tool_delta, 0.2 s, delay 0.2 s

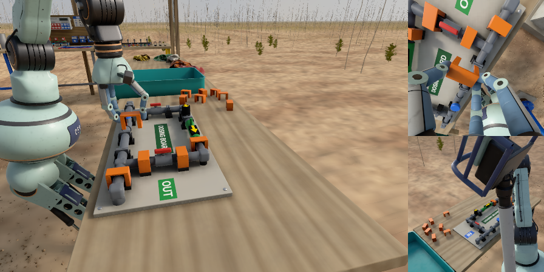R -219 222 581, 0 100 0, -99 0 -17, 29, tips 0 -56 146, 5 4 147, -4 4 147. Base. Camera 1197, 0 43 90, 100 1 0

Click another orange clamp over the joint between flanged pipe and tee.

R495541550499500493518t500546487i458475450m542475450 B500500500
